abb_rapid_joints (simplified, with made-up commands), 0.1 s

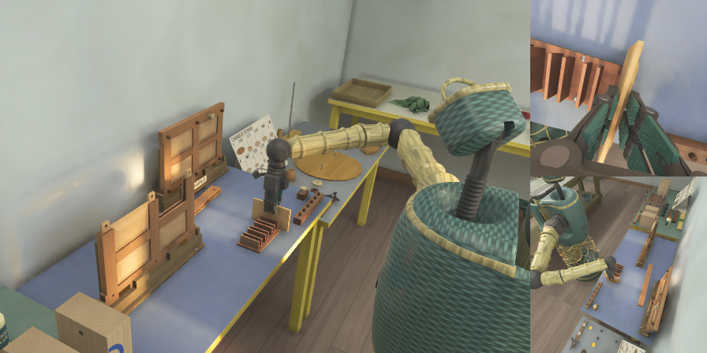R joints 101 64 76 113 94 84 49, 672 -340 86, 0 2 -100, -1 -100 -2, 13. Torso joints 529. Base. Camera 88 1049 995, 36 -81 -46, -89 -45 8
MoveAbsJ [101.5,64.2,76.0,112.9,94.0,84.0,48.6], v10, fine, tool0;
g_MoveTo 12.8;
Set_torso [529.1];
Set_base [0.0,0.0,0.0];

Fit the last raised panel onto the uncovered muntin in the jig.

MoveAbsJ [101.8,64.2,76.1,113.0,94.3,84.3,48.7], v20, fine, tool0;
g_MoveTo 0.0;
Set_base [0.1,0.0,0.0];
